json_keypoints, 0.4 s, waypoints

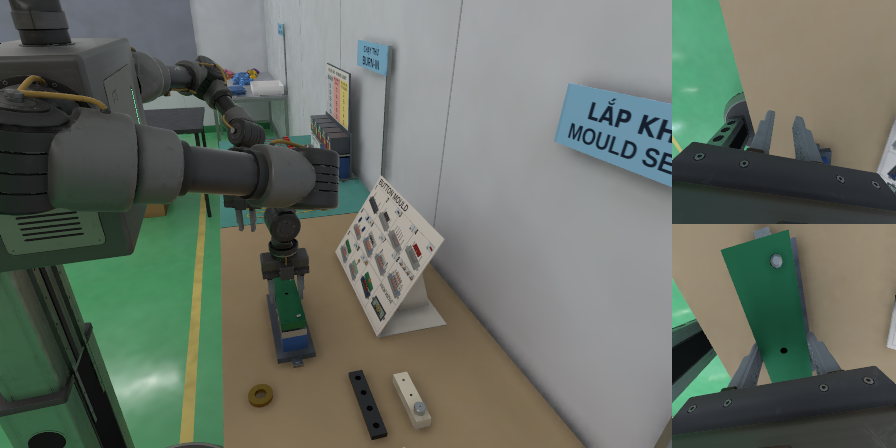R 383 89 96, 0 0 -100, 100 -3 0, 58. L 318 400 142, 0 0 -100, 93 -36 0, 26. Base. Camera 274 -735 728, 25 85 -46, 96 -28 0
{"right": {"points": [383.5, 89.0, 216.3, 344.1, 89.7, 96.4, 422.0, 87.6, 96.2]}, "left": {"points": [318.9, 399.3, 262.0, 340.0, 391.2, 141.9, 296.9, 407.9, 142.1]}, "base": [0.0, 0.0, 0.000]}

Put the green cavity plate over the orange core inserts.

{"right": {"points": [382.7, 88.3, 210.4, 349.7, 88.7, 90.5, 414.7, 87.1, 90.3]}, "left": {"points": [318.2, 399.2, 262.3, 339.5, 391.1, 142.2, 296.3, 407.8, 142.4]}}
